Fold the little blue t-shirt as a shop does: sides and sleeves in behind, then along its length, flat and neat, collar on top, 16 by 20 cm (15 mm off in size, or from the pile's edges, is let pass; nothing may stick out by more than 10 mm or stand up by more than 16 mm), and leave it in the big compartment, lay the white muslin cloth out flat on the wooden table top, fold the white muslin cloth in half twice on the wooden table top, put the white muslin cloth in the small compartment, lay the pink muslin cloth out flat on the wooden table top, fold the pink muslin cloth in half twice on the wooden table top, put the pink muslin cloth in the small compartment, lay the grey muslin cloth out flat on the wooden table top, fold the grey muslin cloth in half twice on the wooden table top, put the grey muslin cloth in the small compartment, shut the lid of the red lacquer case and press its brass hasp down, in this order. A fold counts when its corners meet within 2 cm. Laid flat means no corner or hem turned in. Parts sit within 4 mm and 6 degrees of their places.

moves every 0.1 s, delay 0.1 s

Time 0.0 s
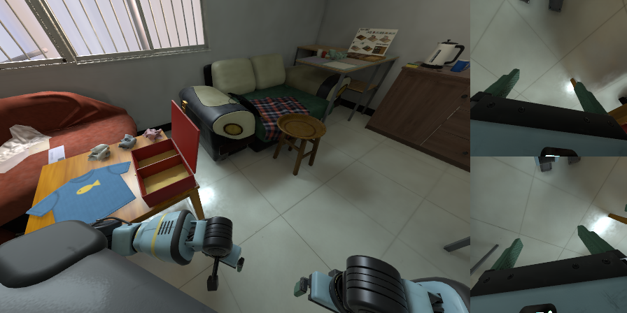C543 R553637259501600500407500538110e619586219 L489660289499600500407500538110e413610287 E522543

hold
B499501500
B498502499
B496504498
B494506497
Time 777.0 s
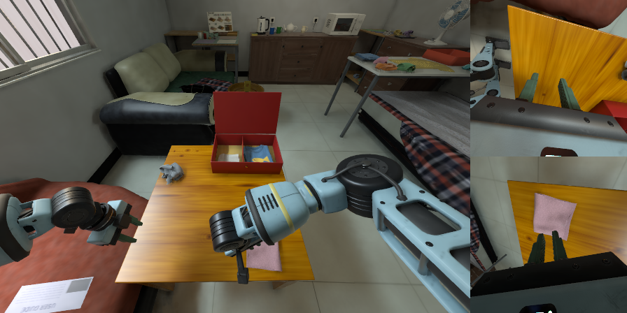C545 R519645290535593512414537465016e574565294 L417640298520598508499492600041e359559240 E500545

R527491505494489512500
R527493505494489512500
R527495506494488511503
R526498506495486508500
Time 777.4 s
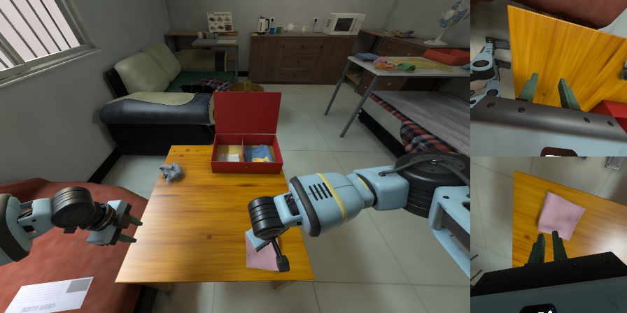C545 R531642293516598508417518447016e597560288 L417640298520598508499492600041e358559240 E500545

R525500506497484506503
R525500507498483504500e529488485
R527500507498483504503e527487484
R527500507498483504500
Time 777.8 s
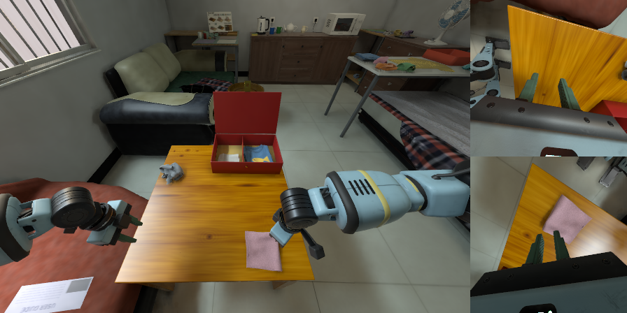C545 R543641296506600506431508428024e611555281 L417640298520598508499492600041e359559240 E500545

R528501506499482503503
R529501507499482503500
R529501507499483503500
R529502507499483503500
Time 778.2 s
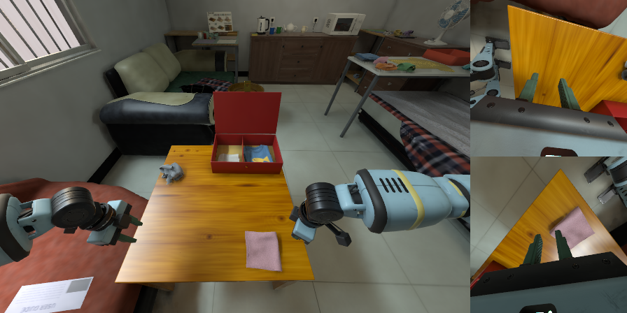C545 R555642298500600504453503412027e622552272 L417640298520598508499493600041e359559240 E500545

R527502508499484503503e518492482
R521501506499488503500
R514501504500492502500
R508501502500496501500
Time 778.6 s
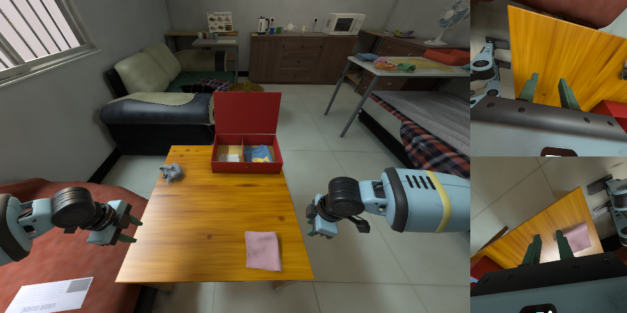C545 R566642301495600502472500404030e628550266 L417640298520598508499492600041e358559240 E500545

hold
hold
hold
L507500500
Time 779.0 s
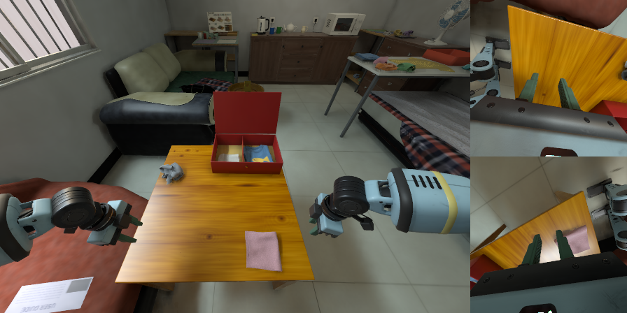C545 R567643301494600502474500403030e628550265 L417640298520598507499493600041e359559240 E500545

L517500500499500501500
L529500500
L537501500499500502500
L542502500498500502500
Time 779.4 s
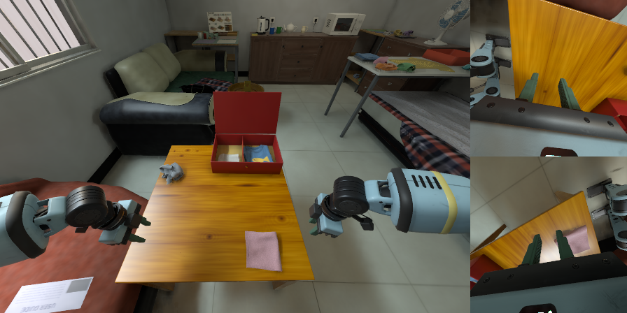C545 R567643301494600502474500403030e628550265 L429640298518598506499494600041e362564247 E500545

L544502500498500502500
L544503500499500502500e524515533
L544503500499500502500
L544503501499500502500
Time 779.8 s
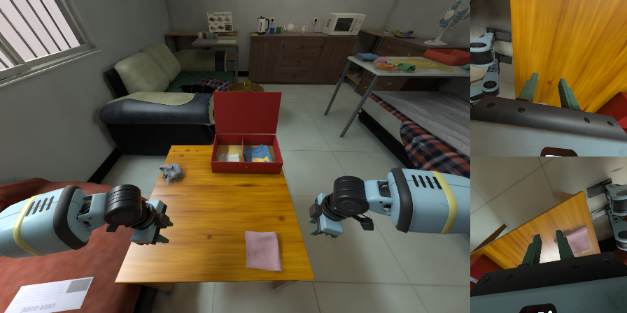C545 R567642301494600502474500403030e628550265 L448641298515599504499496600041e373571261 E500545

L543504500498500502500
L543505500
L543506500499500502500
L543506500499500502500e539511525
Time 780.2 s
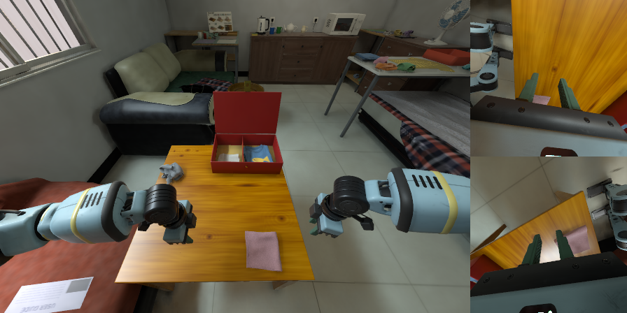C545 R567642301494600502474500403030e628550265 L467644298512599501499499600041e388579273 E500545

L543506500499500502500
L543507500499500502500
L544509500
L544512500500500502500
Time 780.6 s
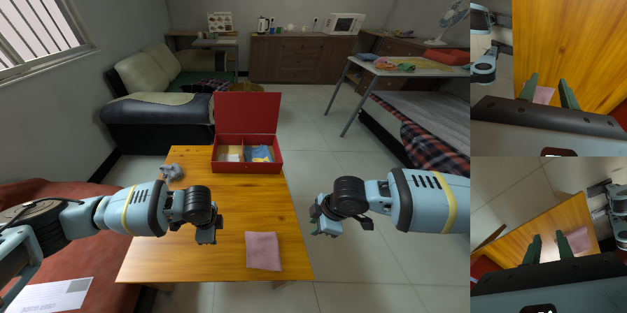C545 R567643301494600502474500403030e628550265 L486647298509600500499500600041e407584282 E500545

L545514499
L544516499501500502500
L541519498500500502500
L538521498500501502500e543507501
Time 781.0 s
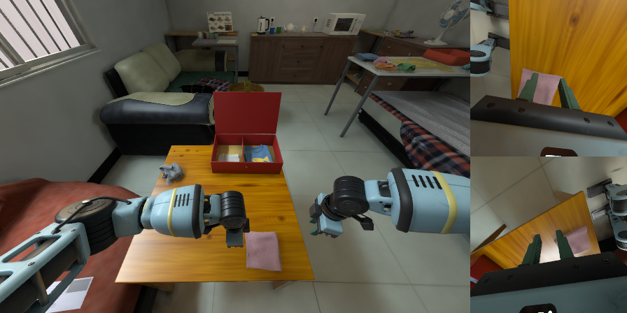C545 R567643301494600502474500403030e628550265 L506654298505600500499500600041e427589284 E500545

L534522499501500502500
L528526500501500501500
L522529500
L515525500
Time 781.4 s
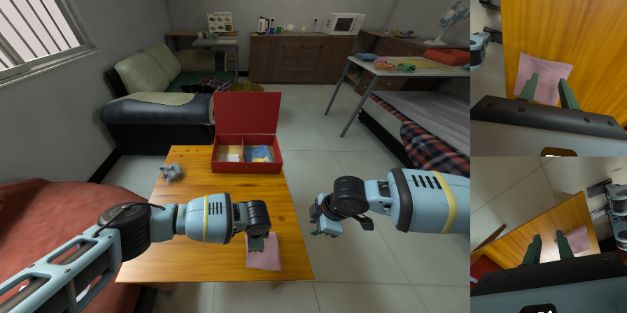C545 R567643301494600502474500403030e628550265 L518666297503600500500500600041e443593282 E500545

L509519499
L504510500
hold
hold
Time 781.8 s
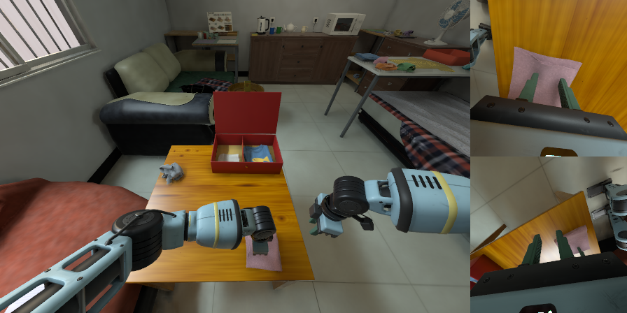C545 R567643301494600502474500403030e628550265 L521671297503600500500500600041e447595280 E500545

hold
L500502500
L500504500
L500506499
L500507500
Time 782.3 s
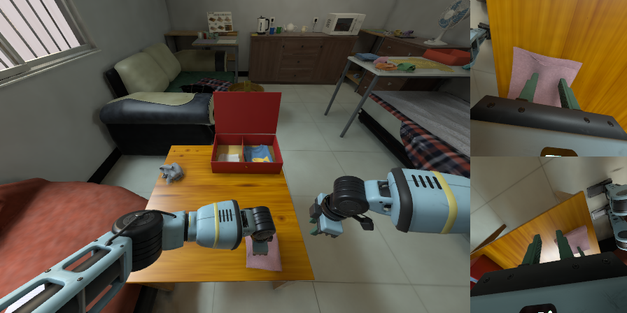C545 R567643301494600502474500403030e628550265 L521672297504600500500500600041e447596279 E500545

L500506500
L500505500500500500497
L500503500500500500509
hold
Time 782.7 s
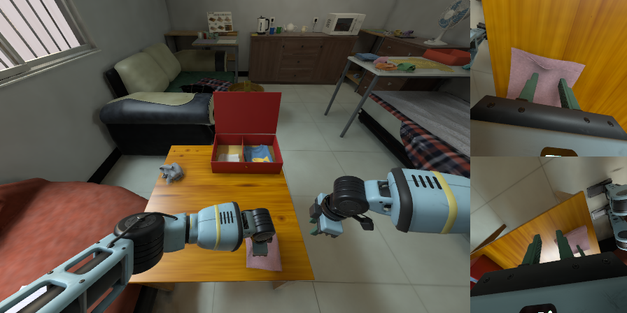C545 R567643301494600502474500403030e628550265 L521674297504600500500500600038e448597279 E500545

hold
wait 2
L500501498
L500501495
L499501492
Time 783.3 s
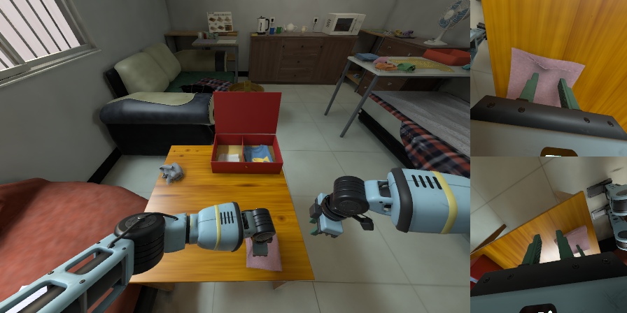C545 R567643301494600502474500403030e628550265 L521674296503600500500500600040e447597278 E500545

L499501489
L500501487
L500501486
L500501486
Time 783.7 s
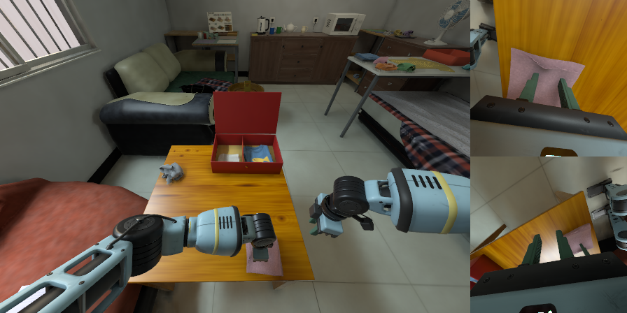C545 R567643301494600502474500403030e628550265 L521674292504600500500500600040e446598278 E500545

L500501486
L500501487e497501500
L499501487e498500500
L499501487
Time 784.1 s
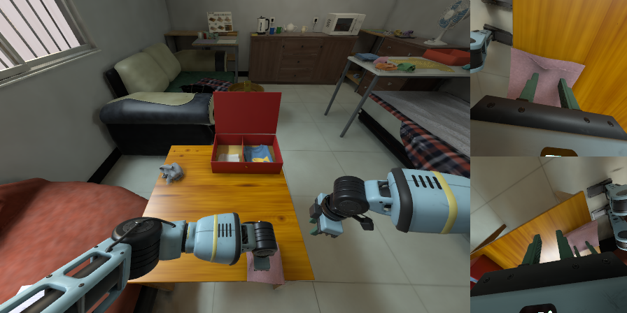C545 R567642301494600502474500403030e628550265 L521674286504600501500499600040e445599277 E500545

L500501488
L500501490
L500501493
hold
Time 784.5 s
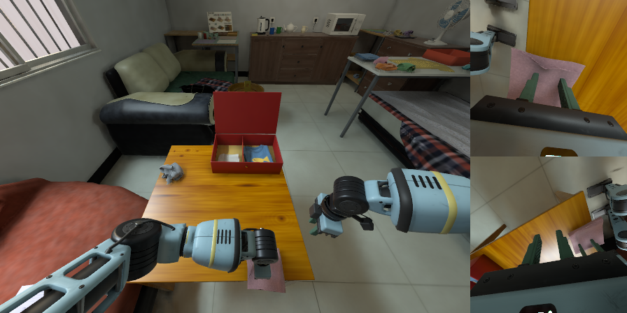C545 R567643301494600502474500403030e628550265 L521675282503600501500499600040e445600276 E500545

hold
hold
L500496499
L500490499
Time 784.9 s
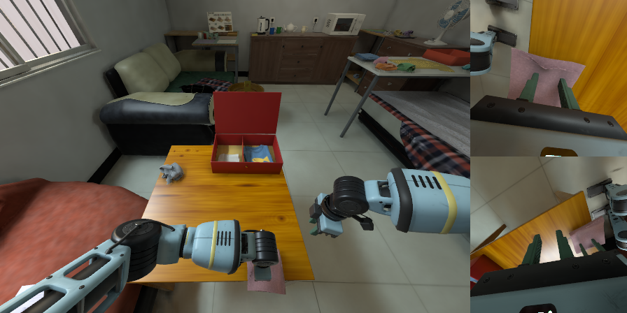C545 R567643301494600502474500403030e628550265 L521674281503600500500500600040e444600276 E500545

L500484498503500500500
L500482495507500500504
L499482491513500499500
L499483488517500499507
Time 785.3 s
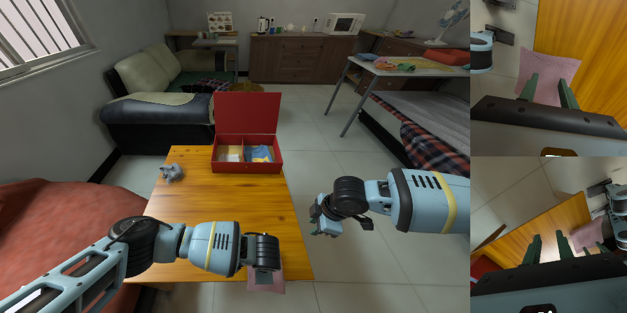C545 R567643301494600502474500403030e628550265 L521667278504599511500489599044e443598278 E500545

L499485485518500500500
L499487482518500500503e509501498
L499491481518500499500e512503496
L499494482518500499500
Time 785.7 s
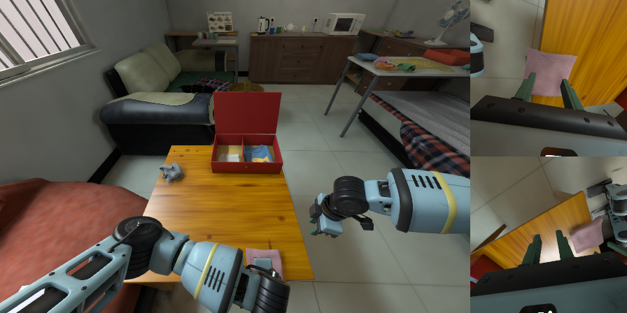C545 R567643301494600502474500403030e628550265 L520661271505592538500462592050e446599277 E500545

L499498483518500500500
L500500485518500501500
L500503485518500500500
L499505486518500500500
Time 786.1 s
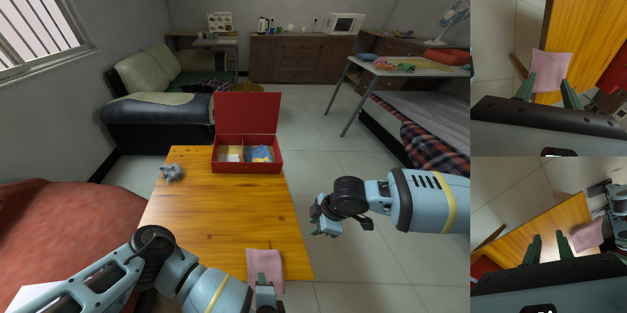C545 R567643301494600502474500403030e628550265 L520661264505578562500438578050e453603271 E500545

L499506486518499500500
L500508486518499500500e513518473
L500510487517500500500e508521469
L500511487516500501503e506519469
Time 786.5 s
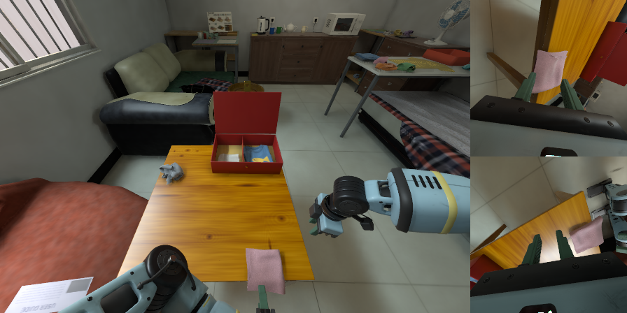C545 R567643301494600502474500403030e628550265 L520664258505559581499419559050e459611260 E500545

L500510490512500500500e504514475
L500508493508500500500e502510482
L500504497504500500500
hold
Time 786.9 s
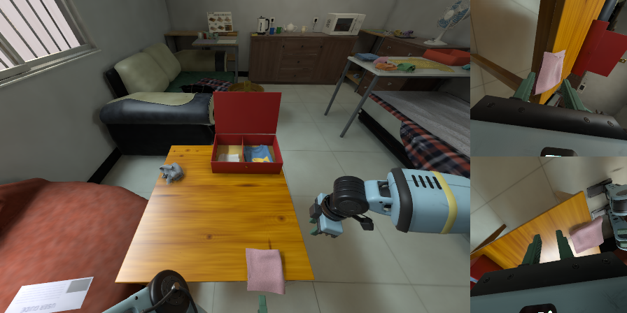C545 R567643301494600502474500403030e628550265 L520667255505547588500412547053e460615252 E500545

hold
hold
hold
L500502501501500500500
L499504503502500500500e496504495
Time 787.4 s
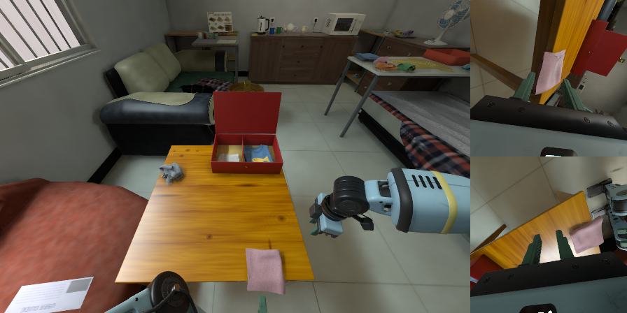C545 R567643301494600502474500403030e628550265 L520668255505546588499411546053e460615252 E500545

L499507504503501500500e494506492
L499509505503501500497e495505492
L499509507504500500500e497504493
L499509508504500500500e498505492
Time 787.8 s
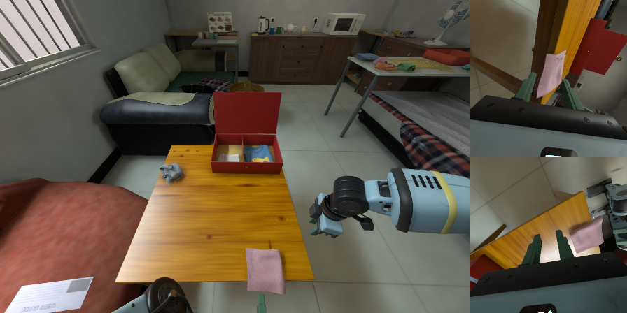C545 R567643301494600502474500403030e628550265 L519671258505542591500409542050e458618248 E500545

L500508508504500500500e498504493
L500507509504500500500e498503494
L500506510503500500500e497503496
L500505512502500500497e496502498
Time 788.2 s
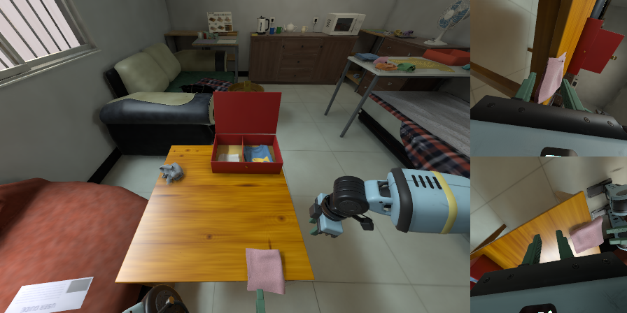C545 R567643301494600502474500403030e628550265 L519674262505537593500407537050e457619246 E500545

L500504513502500500500e497501498
L500503512502500500500e497501498
L500503510502500500500e497502498
L500502507502500500494e497503497
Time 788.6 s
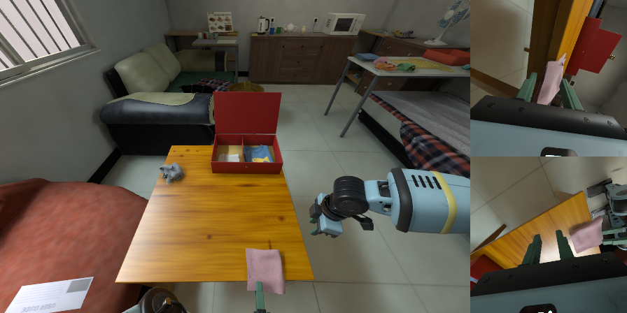C545 R567643301494600502474500403030e628550265 L519676267505534594500406534047e456620245 E500545

L500500504502500500500e497502496
L500498502503500500494e497502496
L500496500e497502496
L500496500502500500495e496502496
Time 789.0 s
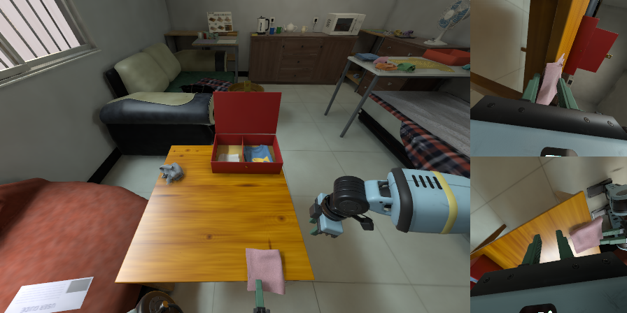C545 R567643301494600502474500403030e628550265 L519675268504531595500405531035e455621243 E500545

L500497500e497502496
L500498501502500500495e497502496
Le497502495
L500499501501500500497
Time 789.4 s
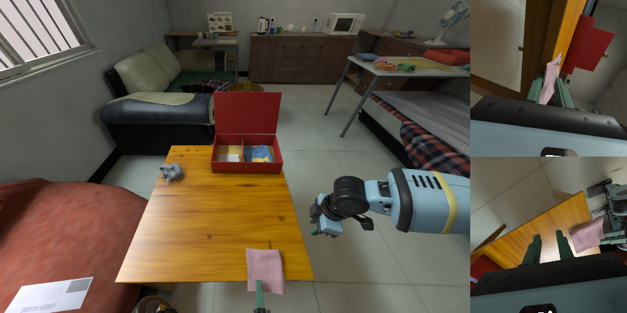C545 R567643301494600502474500403030e628550265 L519674268505528596500404528025e454622241 E500545

Le496502495
L500499501
hold
hold
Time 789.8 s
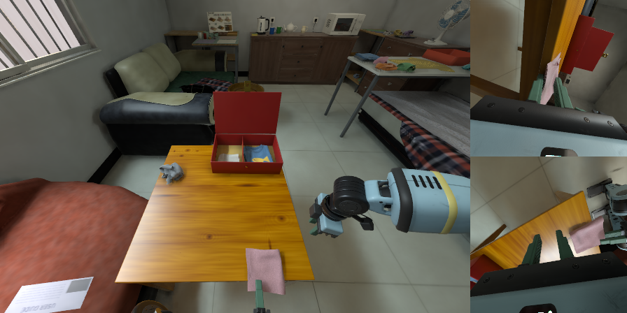C545 R567643301494600502474500403030e628550265 L519674269505528596500404528022e453622240 E500545

hold
L500500500501500500495
Le497502494
hold
L500501499
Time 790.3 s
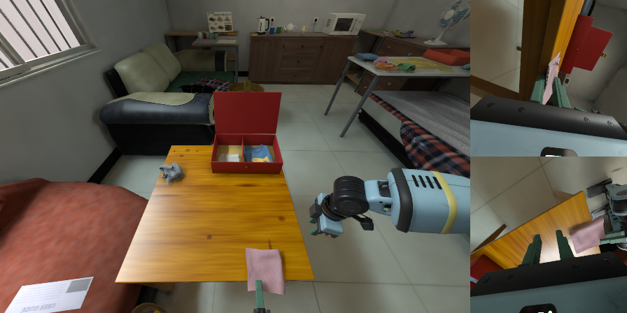C545 R567643301494600502474500403030e628550265 L519674269505527596500404527017e452623238 E500545

L500501500
L500501500500500500494
hold
hold
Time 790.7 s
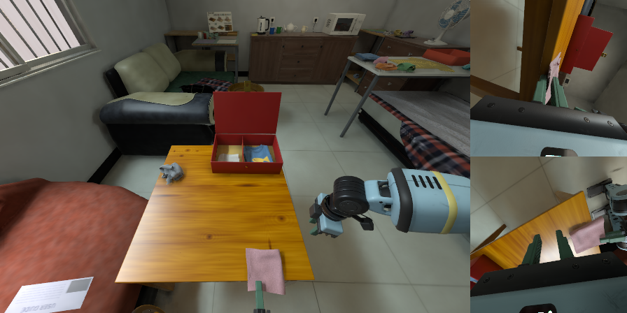C545 R567643301494600502474500403030e628550265 L519674268505527596500404527011e452623238 E500545

hold
L500501500500500500497
hold
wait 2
L500500500500500500495
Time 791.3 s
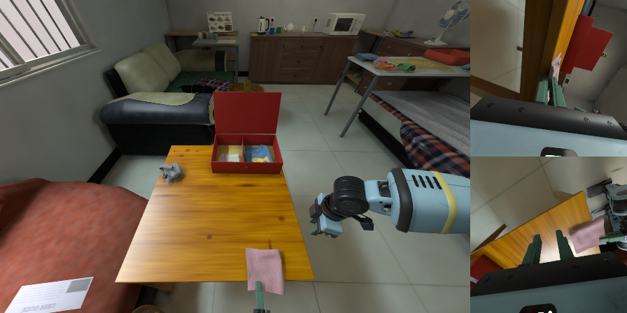C545 R567643301494600502474500403030e628550265 L519675268505527596500404527006e452623238 E500545

L500501500
hold
hold
hold
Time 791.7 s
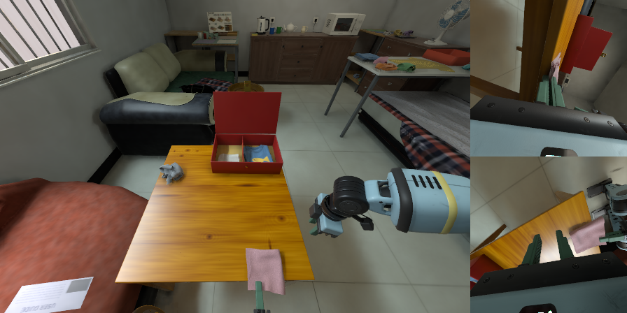C545 R567643301494600502474500403030e628550265 L519674269505526596500404526003e453623238 E500545

hold
L500500499497500500500
L500497500494500500500
L500493502491499500500
L500490502489498501500
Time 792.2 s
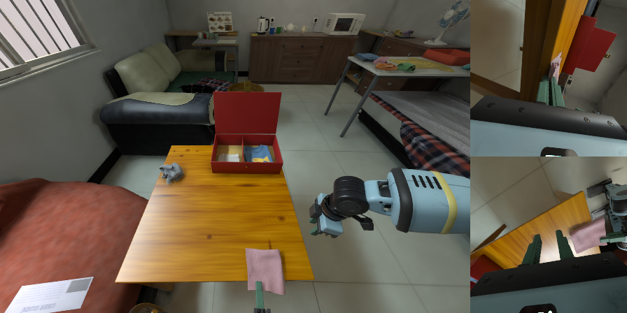C545 R567643301494600502474500403030e628550265 L519673269504534594500406534003e450623240 E500545

L500488503488498501500
L499488504488498501500
L500487505488498501500
L500487505488497502500
